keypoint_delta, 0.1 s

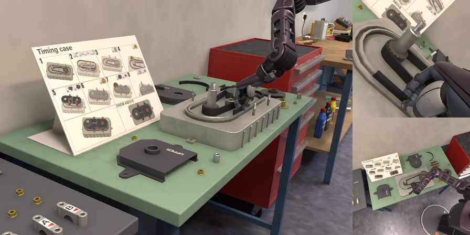R 236 370 1193, -2 100 3, -86 -4 51, 2, tips 13 34 104, 20 49 105, 5 49 105, -8 35 50, -18 34 45. Base. Camera 455, 2 33 94, 100 -7 0

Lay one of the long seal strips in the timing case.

R500501500495499502503499498t500499500i500500500m500501500r500500500l500499499 B500500500
